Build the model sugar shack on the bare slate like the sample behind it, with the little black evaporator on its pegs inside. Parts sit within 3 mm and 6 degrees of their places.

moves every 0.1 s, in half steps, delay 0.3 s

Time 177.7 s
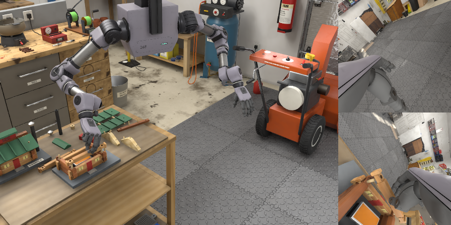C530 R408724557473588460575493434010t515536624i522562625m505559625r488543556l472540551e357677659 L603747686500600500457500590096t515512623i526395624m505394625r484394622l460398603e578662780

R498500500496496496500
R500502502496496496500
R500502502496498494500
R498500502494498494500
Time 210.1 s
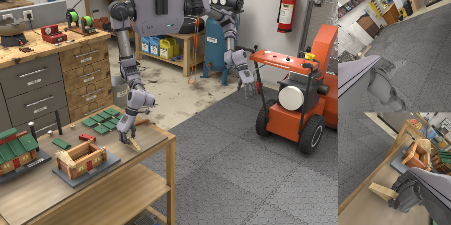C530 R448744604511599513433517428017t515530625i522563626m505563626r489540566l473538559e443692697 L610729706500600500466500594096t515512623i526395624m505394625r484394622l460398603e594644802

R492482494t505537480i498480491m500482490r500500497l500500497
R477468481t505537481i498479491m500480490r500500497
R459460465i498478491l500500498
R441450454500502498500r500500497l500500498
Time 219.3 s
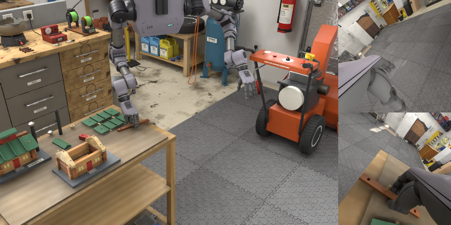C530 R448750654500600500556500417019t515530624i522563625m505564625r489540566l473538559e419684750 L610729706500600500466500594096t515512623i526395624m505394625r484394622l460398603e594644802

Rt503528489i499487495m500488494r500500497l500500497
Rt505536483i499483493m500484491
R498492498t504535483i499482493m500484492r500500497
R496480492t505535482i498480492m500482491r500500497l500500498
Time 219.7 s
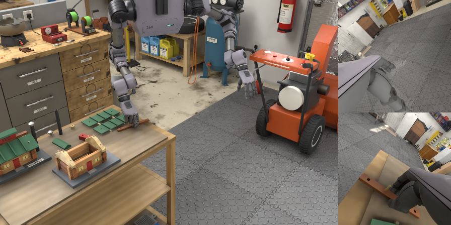C530 R448750654500600500556500417015t515531624i522561625m505561625r489540566l473538559e419684750 L610729706500600500466500594096t515512623i526395624m505394625r484394622l460398603e594644802

R485468476l500500498
R469456457r500500497l500500498
R454448439500498500500r500501497l500501498
R446444432500496500500
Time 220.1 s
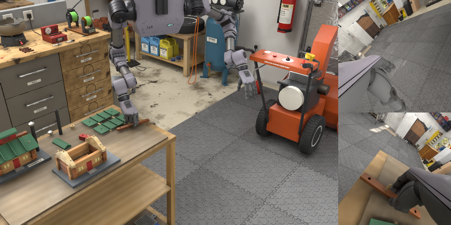C530 R447748653500600500556500417012t515534623i522561625m505561625r489540562l473538556e418684750 L610729707500600500466500594096t515512623i526395624m505394625r484394622l460398603e594644802

R446442426500496500500r500501498l500501498
R446444424500494500500
R445446422500492500500r500501498l500501498
R443448420500492500500
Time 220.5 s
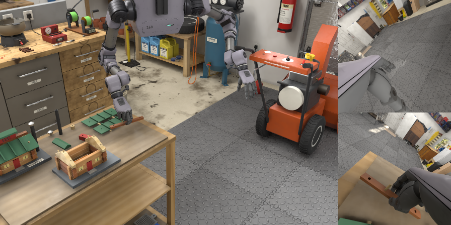C530 R439738642500600500557500418012t515534623i522561625m505561625r488541558l473538554e400684738 L610729706500600500466500594096t515512623i526395624m505394625r484394622l460398603e594643802

R443450416500492500500
R445454412500492500500
R449460410500492500500
R449464408500492500500
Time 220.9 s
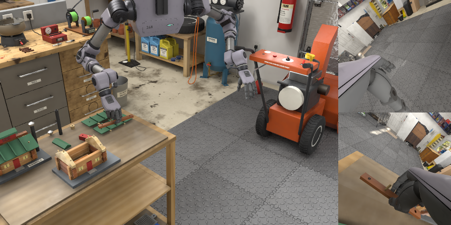C530 R427726626500600500562500421012t515534623i522561625m505561625r488542556l472539552e374673716 L610729707500600500466500594096t515512623i526395624m505394625r484394622l460398603e594643802

R451466407498492500500
R453470405498492500500
R455478403500492500500
R457480401500492500500
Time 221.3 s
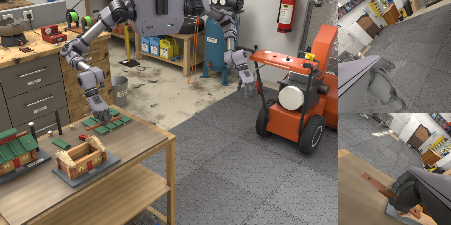C530 R416717606500600501566500425012t515534623i522561625m505561625r488542556l472539551e363659696 L610729706500600500466500594096t515512623i526395624m505394625r484394622l460398603e594643802

R459484401498494500500
R461488405498494502500
R467494419
R474498429500498502500
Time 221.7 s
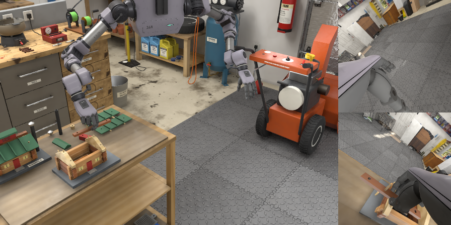C530 R406712586501600501571500429012t515534623i522561625m505561625r488542556l472539551e370661680 L610729707500600500466500594096t515512623i526395624m505394625r484394622l460398603e594644802

R478504447
R485510462
R491512480498500502500
R498508492
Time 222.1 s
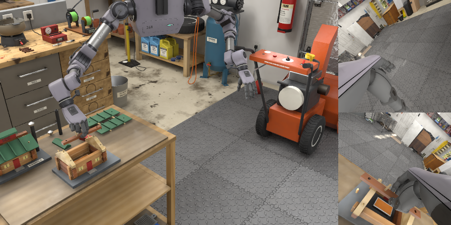C530 R399710568501600500573500431012t515534623i522561625m505561625r488542556l472539551e384662663 L610729706500600500466500594096t515512623i526395624m505394625r484394622l460398603e594644802

R498504500
hold
hold
hold
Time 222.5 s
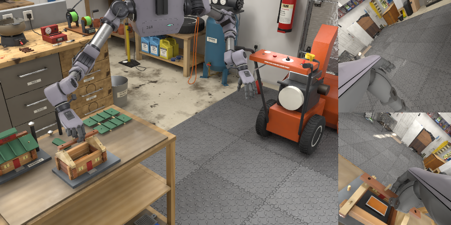C530 R397712563500600500573500432012t515534623i522561625m505561625r488542556l472539551e389661657 L610729706500600500466500594096t515512623i526395624m505394625r484394622l460398603e594644802

R500502500500498498500
R498502500500496494500
R498504500498496494500
R498504500498498494500
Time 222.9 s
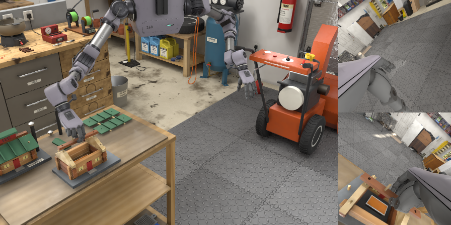C530 R396712563500600500573500432012t515534623i522561625m505561625r488542556l472539551e389661657 L610729707500600500466500594096t515512623i526395624m505394625r484394622l460398603e594644802

R498506502
R500508500
R500508500
R500508500
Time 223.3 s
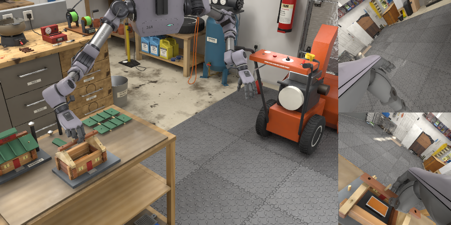C530 R396713563504600499574496433012t515534623i522561625m505561625r488542556l472539551e389660657 L610729707500600500466500594096t515512623i526395624m505394625r484394622l460398603e594644802

R500506500
R500506498
R500508500
R500510500
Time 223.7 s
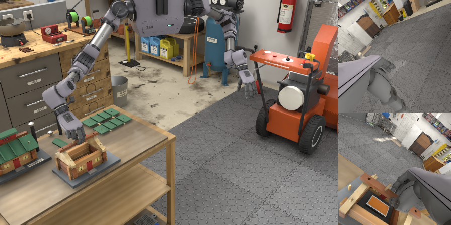C530 R396715563505600499574496433012t515534623i522561625m505561625r488542556l472539551e389660656 L610729706500600500466500594096t515512623i526395624m505394625r484394622l460398603e594644802

R500510502
R500506500
hold
hold
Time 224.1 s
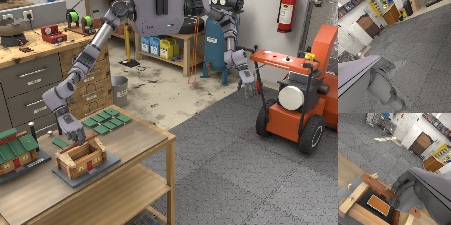C530 R396717563505600499574496433012t515534623i522561625m505561625r488542556l472539551e390660656 L610729707500600500466500594096t515512623i526395624m505394625r484394622l460398603e594644802

hold
Rt502518494i499489497m500490496
Rt501500500i500499500m500499500
Rt500499500i500501500m500501500
hold
R500502502500498500500t500500499i500501499m500501499
Ri500501500m500501500
Rt500497500i500504500m500504500
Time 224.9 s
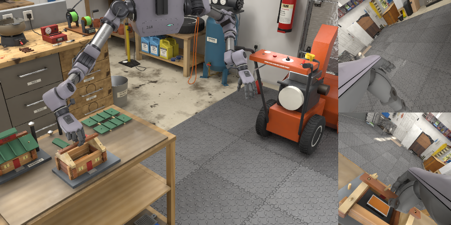C530 R396717563505600499574496433015t515532624i522562625m505562625r488542556l472539551e390661656 L610729706500600500466500594096t515512623i526395624m505394625r484394622l460398603e594644802

Rt500497500
R500490500i500502500m500502500
R500472500500502500500t500498501r500499504l500499504
R500454502500510502500r500499505
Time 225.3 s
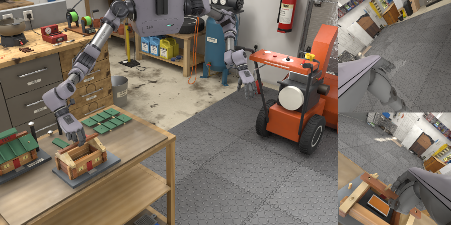C530 R396717563505600499575496434018t515531623i522564625m505564625r488542556l472539551e390661656 L610729706500600500466500594096t515512623i526395624m505394625r484394622l460398603e594644802

R502444506500520504500t500499501r500499505l500499505
R503448518500530506500t500495500i500504500m500505500r500499506l500499504
R503458532500534508500t500494500i500505500r500499505l500499504
R504476548500536508500m500505500
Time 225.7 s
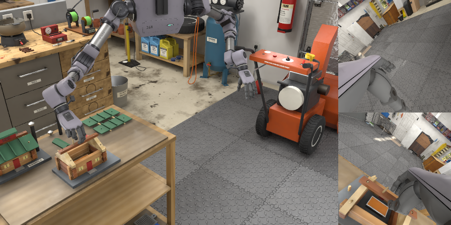C530 R396713563504600499574496433023t515528624i522566625m505566625r488541558l473539553e387660658 L610729706500600500466500594096t515512623i526395624m505394625r484394622l460398603e594644802

R502494562500538506500r500500502
R500514572500536506500
R498528578502536506500
R497542584504538506500
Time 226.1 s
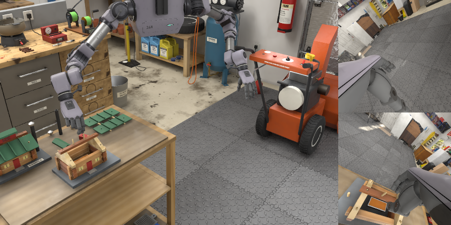C530 R397703569498600498555500416033t515523624i523571625m505571625r489540565l473537559e377661670 L610729706500600500466500594096t515512623i526395624m505394625r484394622l460398603e594643802

R495550586504538504500
R493558586504538504500
R491564584504536506500
R489568582506536506500
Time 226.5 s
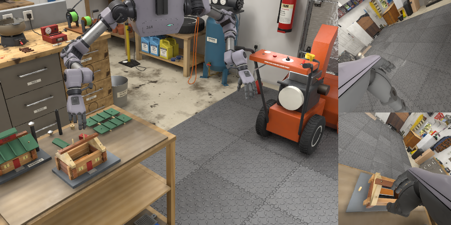C530 R396708586492600501531503405034t515522624i523571625m505572625r489540566l473537559e366659686 L610729707500600500466500594096t515512623i526395624m505394625r484394622l460398603e594643802

R488568576506536506500
R488564566506536506500
R490562558508538506500
R489556544508538506500
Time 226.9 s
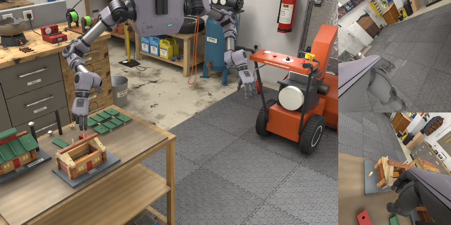C530 R394721604489599506504507400034t515522624i523571625m505572625r489540566l473537559e366663701 L610729707500600500466500594096t515512623i526395624m505394625r484394622l460398603e594644802

R489548530508536504500
R491538516506530504500
R494526504504520502500
R498518500502512502500
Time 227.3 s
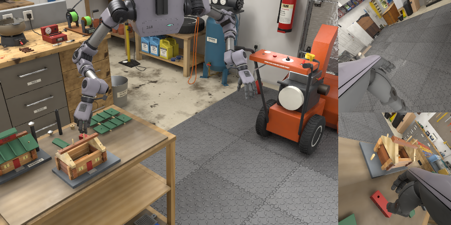C530 R392734617488598514476511404034t515522624i523571625m505572625r489540566l473537559e376674711 L610729707500600500466500594096t515512623i526395624m505394625r484394622l460398603e594644802

R500510498
hold
hold
R500500500
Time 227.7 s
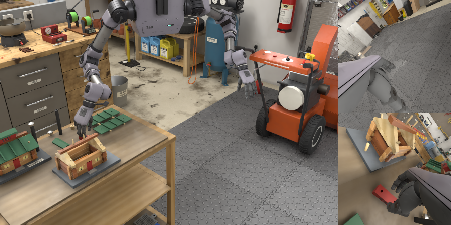C530 R390741619490598519460514409034t515522624i523571625m505572625r489540566l473537559e383680711 L610729706500600500466500594096t515512623i526395624m505394625r484394622l460398603e594644802

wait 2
R500510500
R500520498
R500524498
R500522500500500500500
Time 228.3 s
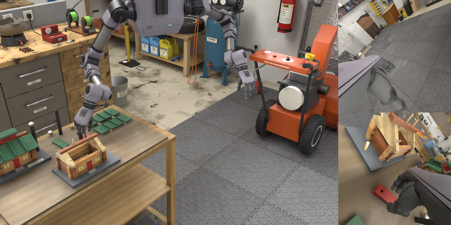C530 R390741619489598519460514409034t515522624i523571625m505572625r489540566l473537559e384680711 L610729706500600500466500594096t515512623i526395624m505394625r484394622l460398603e594644802

R498522502
R500518500
R500512500
hold
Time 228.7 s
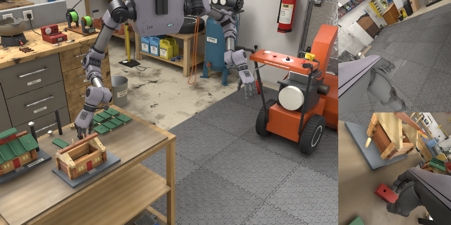C530 R390746619490598519460514410034t515522624i523571625m505572625r489540566l473537559e387682711 L610729706500600500466500594096t515512623i526395624m505394625r484394622l460398603e594644802

R500500500
Rt500502500i500499500m500499500
Rt500505500i500496500m500495500
hold
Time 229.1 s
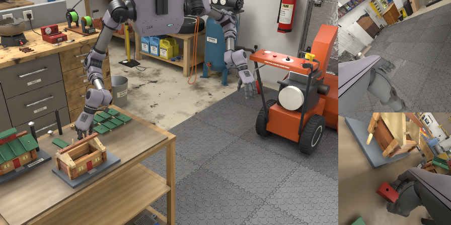C530 R390748619490598519460514410034t515522624i523571625m505572625r489540566l473537559e388683711 L610729706500600500466500594096t515512623i526395624m505394625r484394622l460398603e594644802

Rt500505500i500496500m500495500
Rt500504500i500495500m500495500
Rt501500500i500500501m500499500
Rt502514496i500494498m500494497r500500499l500500499
Rt503529490i499488496m500488495r500500497l500500497
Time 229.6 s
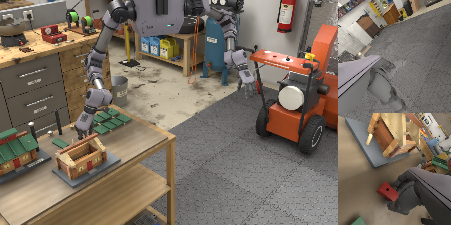C530 R390748619490598519460514410026t515526624i522568625m505567625r489540566l473537559e388683711 L610729706500600500466500594096t515512623i526395624m505394625r484394622l460398603e594644802

R500498500t504537484i499482493m500483492
R498488498500496500500t504537483i498481493m500483492r500500497
R496476496500490500500t505537483i498479492m500481491r500500497l500500498
R494466488500482500500l500500498
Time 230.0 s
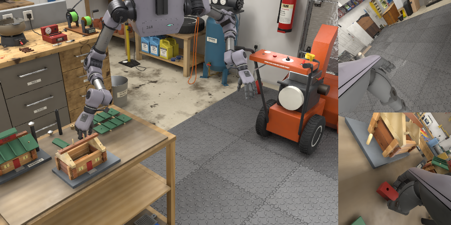C530 R390748619490598519460514410023t515528624i522567625m505566625r489540564l473538557e388683711 L610729707500600500466500594096t515512623i526395624m505394625r484394622l460398603e594644802

R491458478500472500500r500500497l500500498
R493448464500466500500r500501497l500501498
R497440454500464500500
R500434446500464500500i498479493r500501497l500501498
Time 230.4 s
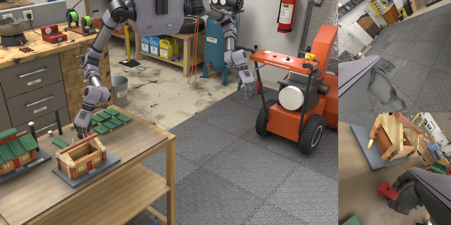C530 R390744618488598519466514407022t514529624i522566625m505566625r489540561l473538555e384680711 L610729707500600500466500594096t515512623i526395624m505394625r484394622l460398603e594644802

R504434440500464500500
R506434434500464498500
R510432430500464498500r500501499l500501499
R510434428500466500500
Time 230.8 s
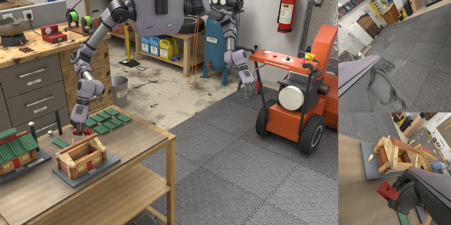C530 R388732609483597515491514401022t514529624i522566625m505566625r488541558l473538553e374672704 L610729706500600500466500594096t515512623i526395624m505394625r484394622l460398603e594643802

R514434426500464500500
R516438425500464500500
R516444425500464500500
R516450427500464500500
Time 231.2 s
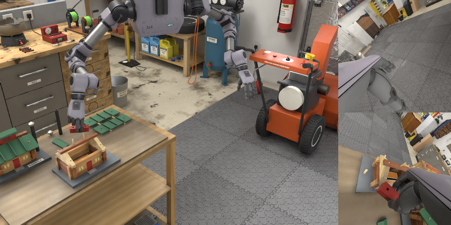C530 R390716592480598510521514403022t514529624i522566625m505566625r488542556l472539552e370666691 L610729707500600500466500594096t515512623i526395624m505394625r484394622l460398603e594644802

R516456431500464500500
R514466436500464500500
R514476442498464500500
R513488454498466500500
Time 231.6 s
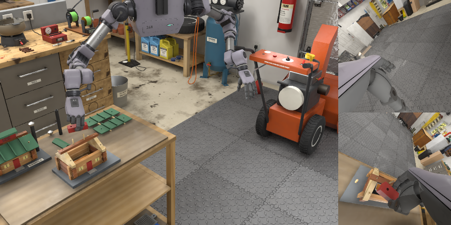C530 R393706578479598505543514411022t514529624i522566625m505566625r488542556l472540552e377665676 L610729706500600500466500594096t515512623i526395624m505394625r484394622l460398603e594644802

R507500468500470502500
R503510482500478502500
R502514490500486500500
R500512498
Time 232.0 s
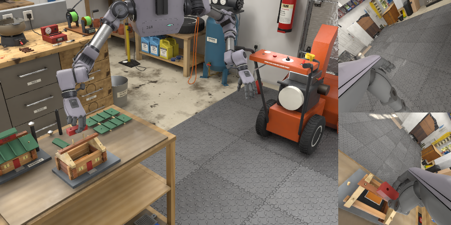C530 R396700565478598499566514426022t514529624i522566625m505566625r488542556l472540552e387664662 L610729706500600500466500594096t515512623i526395624m505394625r484394622l460398603e594644802

R500508500
hold
hold
hold
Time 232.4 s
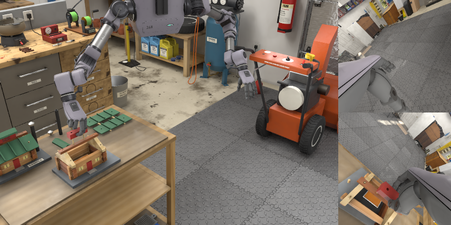C530 R397703563478598497572514433022t514529624i522566625m505566625r488542556l472540552e390663658 L610729706500600500466500594096t515512623i526395624m505394625r484394622l460398603e594644802

R498500500498500498500
R498502500496498496500
R498504502496498494500
R500504502496498494500
R500506500
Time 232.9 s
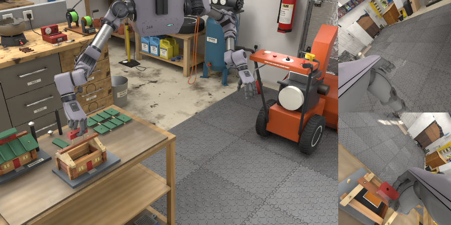C530 R397703563479598496572513432022t514529624i522566625m505566625r488542556l472540552e390663659 L610729706500600500466500594096t515512623i526395624m505394625r484394622l460398603e594644802

R500508500
R500508500
R500508500
R500508500
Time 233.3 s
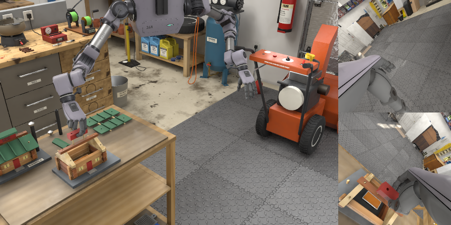C530 R396704563482598493574509433022t514529624i522566625m505566625r488542556l472540552e388663661 L610729707500600500466500594096t515512623i526395624m505394625r484394622l460398603e594644802

R502506500
R500506500
R500504500
R500502500
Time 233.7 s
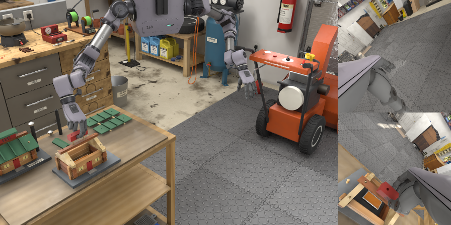C530 R397706563482598493574509433022t514529624i522566625m505566625r488542556l472540552e388664661 L610729706500600500466500594096t515512623i526395624m505394625r484394622l460398603e594644802

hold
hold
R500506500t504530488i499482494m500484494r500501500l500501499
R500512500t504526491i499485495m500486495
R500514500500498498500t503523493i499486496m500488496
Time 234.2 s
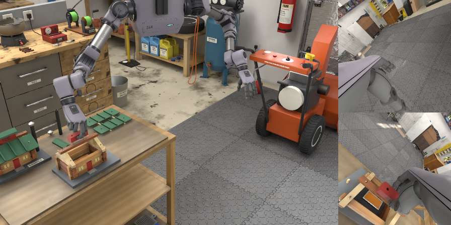C530 R397707563482598493574509433022t514529624i522566625m505566625r488542556l472540552e389664661 L610729706500600500466500594096t515512623i526395624m505394625r484394622l460398603e594644802

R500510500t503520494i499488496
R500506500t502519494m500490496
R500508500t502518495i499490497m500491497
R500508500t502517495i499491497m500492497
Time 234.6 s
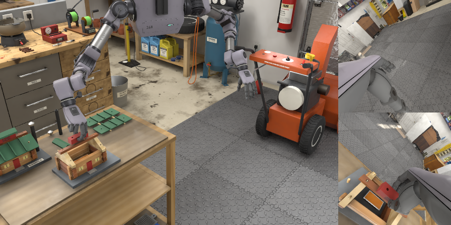C530 R397709563483598493574508434022t515528624i522566625m505566625r488543556l472540551e389664661 L610729707500600500466500594096t515512623i526395624m505394625r484394622l460398603e594644802

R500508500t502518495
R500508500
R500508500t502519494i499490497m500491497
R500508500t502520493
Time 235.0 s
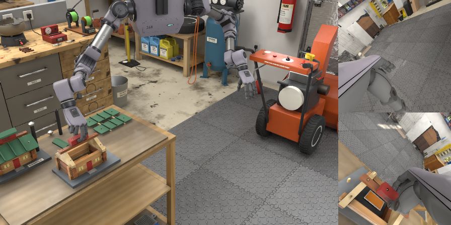C530 R397711563483598493574508434023t515528624i522566625m505565625r488543556l472540551e390665661 L610729706500600500466500594096t515512623i526395624m505394625r484394622l460398603e594644802

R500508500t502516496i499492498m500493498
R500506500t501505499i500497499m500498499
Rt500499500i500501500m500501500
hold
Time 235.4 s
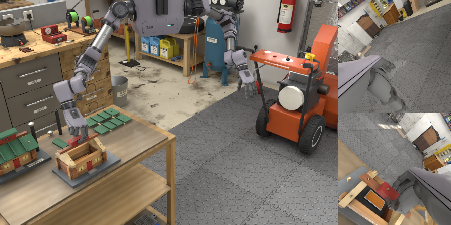C530 R397712563483598493574508434023t515528624i522566625m505565625r488543556l472540551e390665661 L610729706500600500466500594096t515512623i526395624m505394625r484394622l460398603e594644802

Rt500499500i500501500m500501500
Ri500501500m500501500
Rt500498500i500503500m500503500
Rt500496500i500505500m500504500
